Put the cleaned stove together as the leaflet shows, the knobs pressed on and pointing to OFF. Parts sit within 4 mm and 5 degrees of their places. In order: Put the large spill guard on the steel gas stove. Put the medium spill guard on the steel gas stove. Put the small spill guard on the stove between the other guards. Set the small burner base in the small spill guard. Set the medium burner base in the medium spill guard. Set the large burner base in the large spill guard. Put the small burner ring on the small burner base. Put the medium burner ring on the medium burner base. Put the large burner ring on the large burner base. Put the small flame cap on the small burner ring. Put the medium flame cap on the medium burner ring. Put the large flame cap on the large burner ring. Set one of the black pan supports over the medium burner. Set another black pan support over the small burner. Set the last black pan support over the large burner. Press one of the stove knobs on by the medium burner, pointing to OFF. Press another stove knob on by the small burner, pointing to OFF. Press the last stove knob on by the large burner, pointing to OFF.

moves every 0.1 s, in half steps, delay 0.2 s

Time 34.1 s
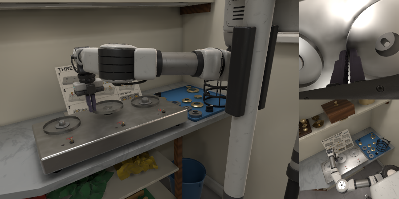C521 R435589451502600500585498552006e479524373

hold
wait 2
R500500500
R500504500
R500508498501498498500
R500510498
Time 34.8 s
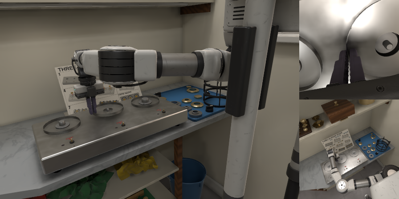C521 R435589451502600500585499553006e479524373

R500512500
R500512500
R500512500500500500512
hold
hold
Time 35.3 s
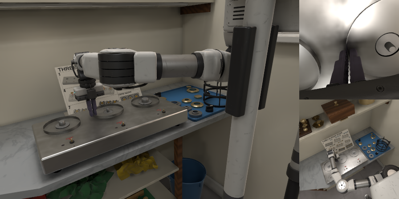C521 R435592451503600501585497553006e479525373

hold
hold
hold
hold
hold
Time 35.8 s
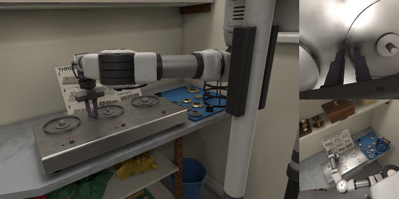C521 R435592451503600501585497553018e479526373

R500478500
R505454503
R525434513
R552436523500500500540
R580454535500500500540
R596476541498500500540
R605496547498500500540
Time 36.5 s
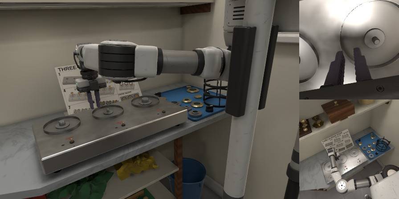C521 R442580454502600501585498553019e480518373

R606502549
R605506547
R605506547
R605508547e492502535
R605508547500502500500
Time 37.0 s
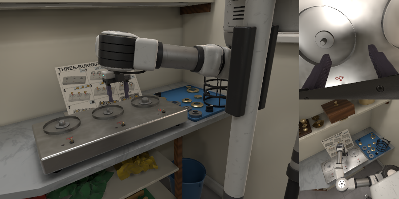C521 R468579465501600500585499553066e480515377

R605508545
R605508545
R605506547
R605506547
R605506547
